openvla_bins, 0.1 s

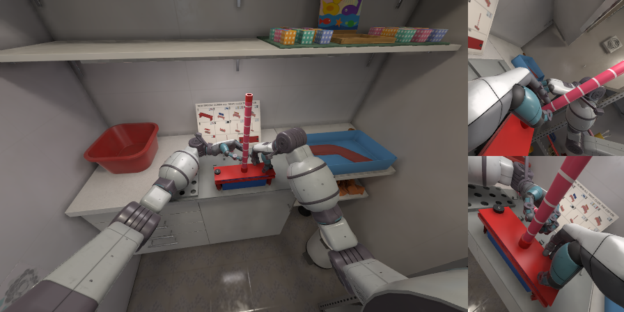R 130 48 784, 0 74 67, -52 -57 63, 42, tips 21 26 153, 30 87 154, 6 90 154. L 39 1 740, 65 51 -56, -76 43 -49, 15, tips 21 -41 152, 30 -75 155, 5 -77 154. Base. Head -8 42. Camera 1551, 0 -74 -67

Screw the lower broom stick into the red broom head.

128 128 128 128 128 128 93 128 128 128 128 128 128 128 128 128 127 127 129 128 128 128 28 128 128 128 128 128 128 128 128 128 128 128 128 128 128
